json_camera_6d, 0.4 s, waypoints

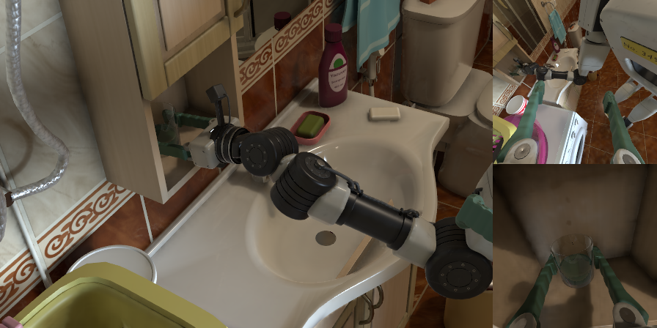R -164 -61 1282, -81 -16 56, 55 -56 62, 68. L 274 79 662, 14 -9 99, 88 47 -8, 124. Camera 1045, -8 -77 -64
{"right": {"position": [-0.164, -0.061, 1.282], "rotation": [-0.218, -0.809, -0.546, 0.546, -0.565, 0.619], "gripper": 0.068}, "left": {"position": [0.274, 0.079, 0.662], "rotation": [0.458, -0.878, -0.142, 0.878, 0.471, -0.082], "gripper": 0.124}}

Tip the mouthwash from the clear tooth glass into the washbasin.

{"right": {"position": [-0.165, -0.071, 1.273], "rotation": [-0.217, -0.808, -0.547, 0.545, -0.565, 0.619], "gripper": 0.053}, "left": {"position": [0.275, 0.079, 0.662], "rotation": [0.458, -0.878, -0.142, 0.878, 0.471, -0.082], "gripper": 0.124}}
